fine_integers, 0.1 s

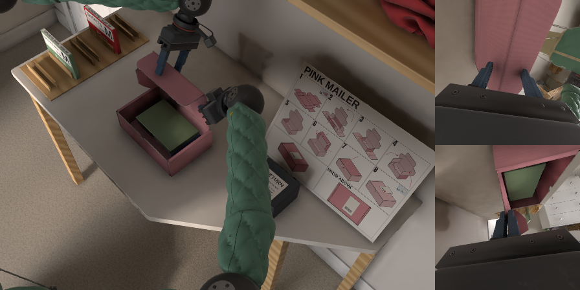R 847 -57 176, -4 71 -70, -100 -7 -1, 5. L 829 74 232, -51 -3 -86, -86 -4 51, 61. Base. Camera 347 -704 1185, 36 43 -82, 76 -65 0
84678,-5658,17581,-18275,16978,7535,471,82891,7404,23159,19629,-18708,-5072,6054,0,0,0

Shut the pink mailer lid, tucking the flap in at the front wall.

84717,-7171,17501,-18141,17201,7490,4473,82679,7420,21790,19606,-18785,-5025,6040,-6,-1,-4
